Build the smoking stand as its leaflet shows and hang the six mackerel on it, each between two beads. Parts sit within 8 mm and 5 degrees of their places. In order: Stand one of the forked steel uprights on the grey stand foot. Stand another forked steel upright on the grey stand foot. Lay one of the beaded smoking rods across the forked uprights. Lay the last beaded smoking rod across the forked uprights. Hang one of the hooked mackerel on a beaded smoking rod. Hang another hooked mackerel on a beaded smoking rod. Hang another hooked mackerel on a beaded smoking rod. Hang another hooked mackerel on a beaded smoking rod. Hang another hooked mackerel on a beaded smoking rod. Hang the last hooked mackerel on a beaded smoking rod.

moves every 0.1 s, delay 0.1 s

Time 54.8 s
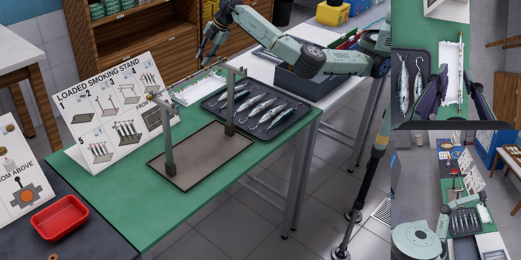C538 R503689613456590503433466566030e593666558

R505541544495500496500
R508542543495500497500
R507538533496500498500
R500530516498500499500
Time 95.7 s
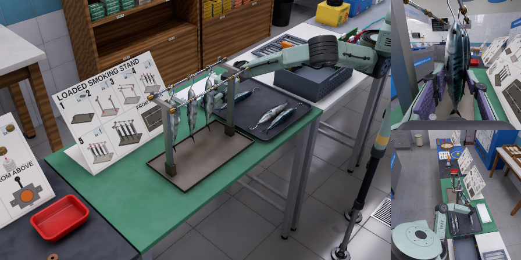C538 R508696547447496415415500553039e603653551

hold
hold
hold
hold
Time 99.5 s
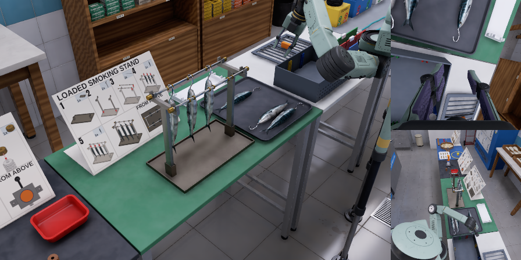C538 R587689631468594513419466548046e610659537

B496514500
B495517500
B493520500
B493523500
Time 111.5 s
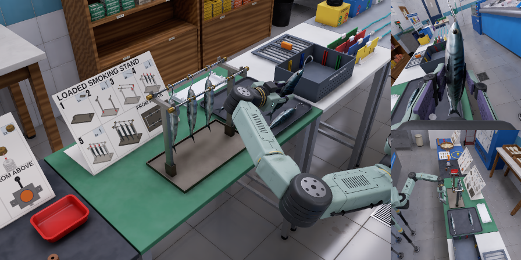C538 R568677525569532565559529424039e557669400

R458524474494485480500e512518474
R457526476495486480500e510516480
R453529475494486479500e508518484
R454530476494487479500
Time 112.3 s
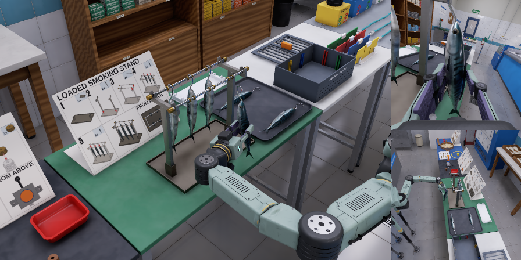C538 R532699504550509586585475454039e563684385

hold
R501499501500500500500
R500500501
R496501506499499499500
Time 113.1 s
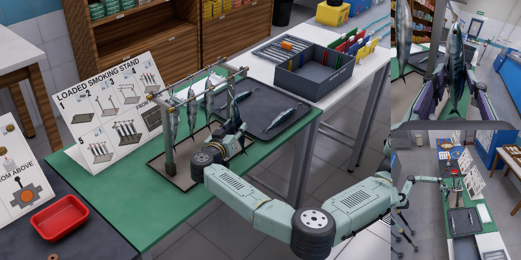C538 R527700510547510588586472457039e560685389

R488484515501498500500
R491479510502499502500
R495479506503500503500
R501485502507503504500
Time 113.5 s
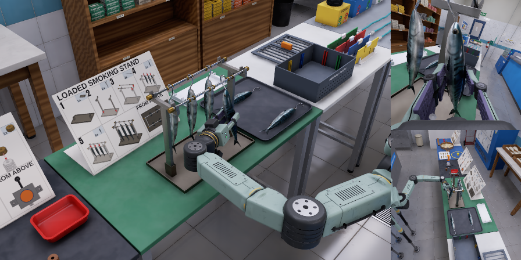C538 R522693516546509588587473458039e556683396

R505493499510504505500
R502502501510504505500
R498508505508503505500
R495510507507502505500
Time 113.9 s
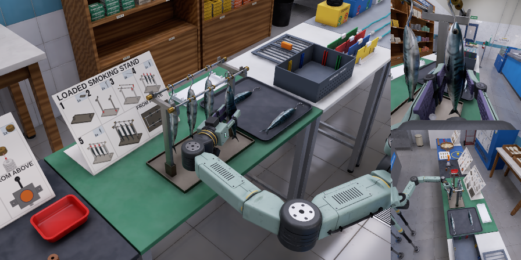C538 R523691516549502587586484452039e555687398

R495510507507501506500
R496508505506501505500
R498506504504501503500
hold
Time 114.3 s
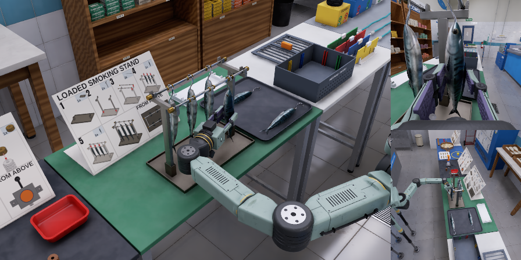C538 R521696519552497585585497448039e553695402

hold
hold
R500500500500500500513
hold
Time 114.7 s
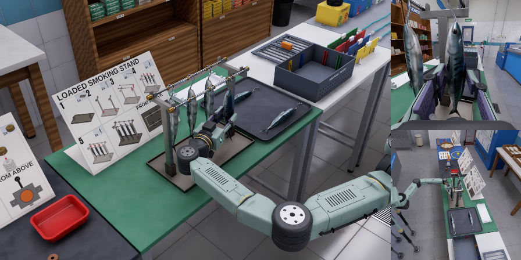C538 R521696520552497585585498448039e553696403

hold
hold
hold
hold
R498500498500499500500
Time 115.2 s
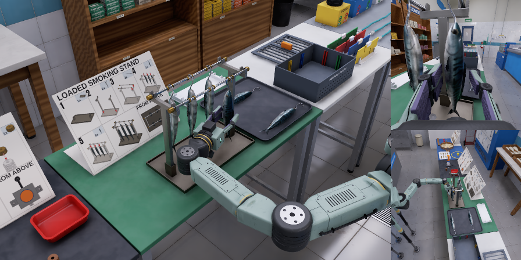C538 R521696520552497585585498448052e553696403

R495501493500497500500
R493501486500494500500
R493501478500491500500
R501502475499491501494
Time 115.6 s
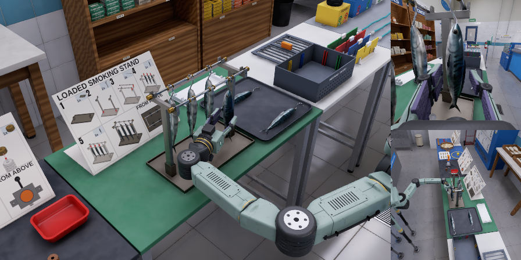C538 R519696516546497589589498454052e554696400

R513504475498493502500
R529507480496499505500
R544512488493506508500e516481478
R555516495490512511500e509475488
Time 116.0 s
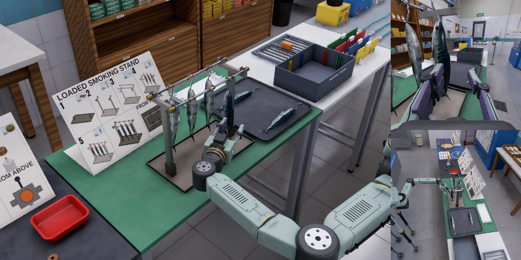C538 R528699506541503591591501459046e563695385

R559518500488516512500
R561519504488518513500
R562518507488518514500
R560517510488518514500
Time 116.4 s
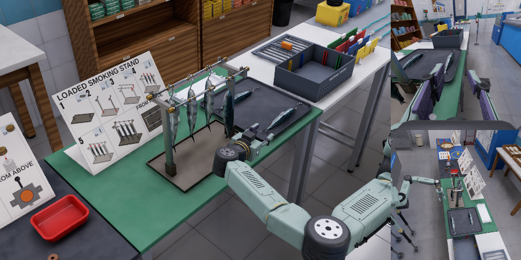C538 R553707507557526578579508439046e566684382

R558516514488518514500
R555515521488518514500
R552513528488518514500
R546510536489517515500
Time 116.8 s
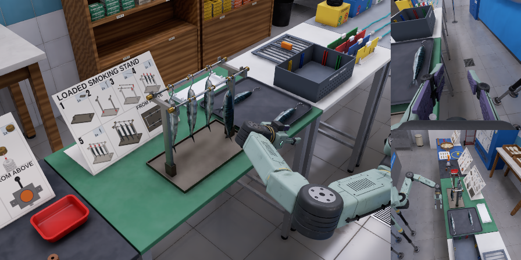C538 R575713512566549557561510421046e561669392

R537508543490515514500e478483569
R527505550491513514500e478499575
R518502557492511513500e483502581
R508499561493508513500e491502582
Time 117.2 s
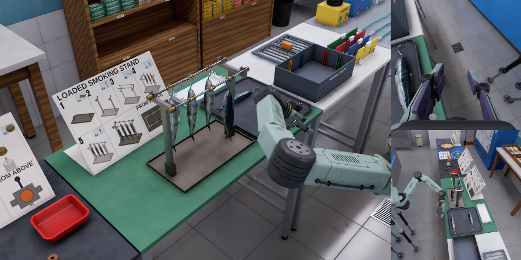C538 R592717531564570532538507408046e552660422

R498498561494505513500e500501575
R488497560495502513500e508497570
R479497558496499513500e512500561
R470496556498496514500e515500555
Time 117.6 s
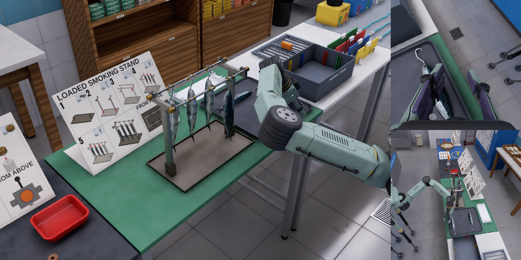C538 R591716560550585518528503404046e551660456

R463497552498493514500e519494547
R457497547499490515500
R451498543499487517500
R447500537499485518500
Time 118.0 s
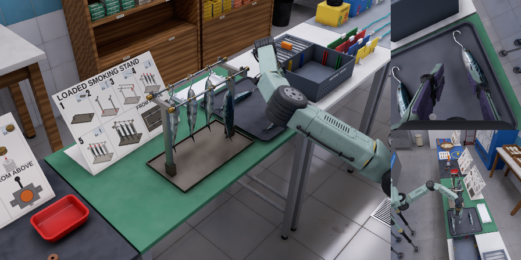C538 R578715580532593518535506407046e559659478

R444500531499483518500
R443501526498482518500
R444503522498481518500
R454509516498485514500
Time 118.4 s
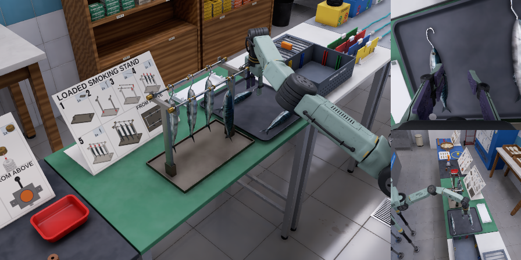C538 R552715595500598518556515418046e569658494

R468515510499490509500
R482515505500495505500
hold
R496502500
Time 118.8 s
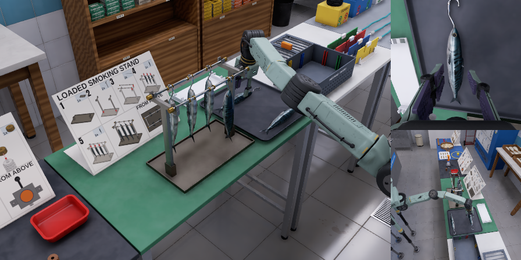C538 R542719599488598516563520425046e576664503

hold
hold
hold
hold
hold
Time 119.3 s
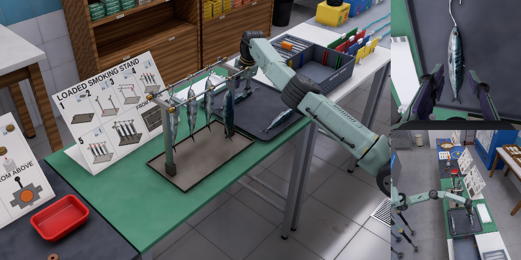C538 R541720599487598516563521426046e575664503

hold
R500504500500499500500
R500509500500498500500
R499514500
R498515501
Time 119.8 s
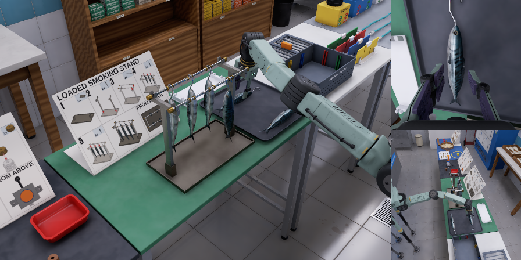C538 R541722599486598516565521427046e575664503

R498515502
R499514503
R499511502
R499507501
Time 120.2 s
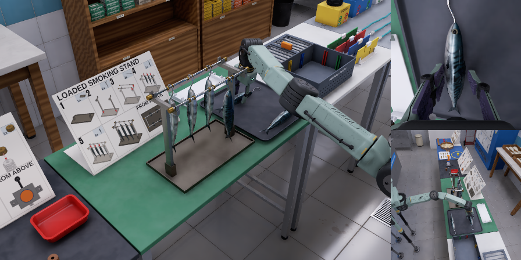C538 R540729600486598516565521427046e575668504

hold
hold
R500500500500499500488
hold
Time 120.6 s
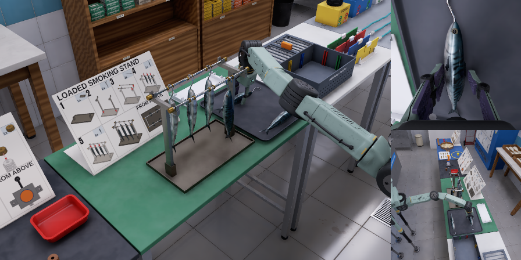C538 R540730600486598516565521427046e575669504

hold
hold
hold
hold
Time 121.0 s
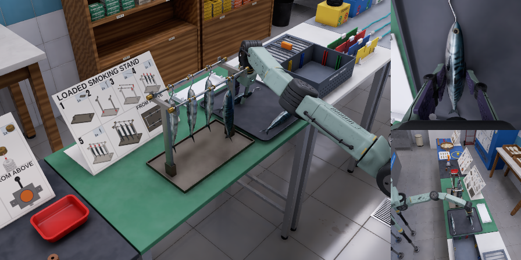C538 R540730600486598516565521427039e575669504

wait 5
R501500501
hold
hold
hold
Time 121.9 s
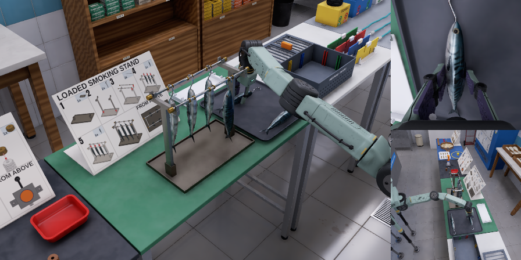C538 R540730601486598516565521427039e575669504

R502494502
R505486502
R514476498500501497500
R525471491500501492500
R535468481500500487500
